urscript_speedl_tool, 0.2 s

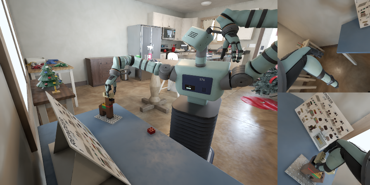R -164 281 733, -1 100 -1, -53 -1 -85, 23, tips 12 15 104, 12 63 105, 6 38 53. L 409 58 614, 0 100 0, 2 0 100, 81, tips 13 10 103, 18 -89 104, 3 -90 105. Base. Camera 1194, 0 34 94, 100 0 0

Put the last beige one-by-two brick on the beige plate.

speedl(in_tool([-0.001, 0.002, -0.001, 0.00, 0.00, 0.00]), a=5) # right
rq_move(181) # right
set_thumb([0.000, 0.000, 0.000]) # right
set_index([0.000, 0.000, 0.000]) # right
set_middle([0.000, -0.006, 0.028]) # right
speedl(in_tool([0.000, 0.000, 0.000, 0.00, 0.00, 0.00]), a=5) # left
rq_move(0) # left
set_thumb([0.000, 0.000, 0.000]) # left
set_index([0.000, 0.000, 0.000]) # left
set_middle([0.000, 0.000, 0.000]) # left
set_base([0.000, 0.000, 0.00])
